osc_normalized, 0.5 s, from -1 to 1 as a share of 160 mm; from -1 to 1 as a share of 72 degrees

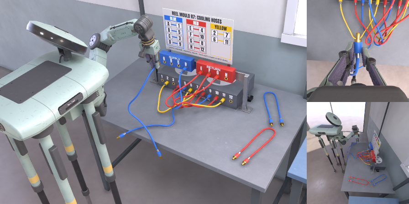R 546 -155 335, 21 1 -98, 6 -100 0, 16. Base. Camera -596 -1095 1210, 61 52 -60, 59 -80 -11

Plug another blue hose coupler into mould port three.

[0.457, 0.209, -0.654, -0.002, 0.001, -0.037, 1.00, 0.000, 0.000, 0.000]
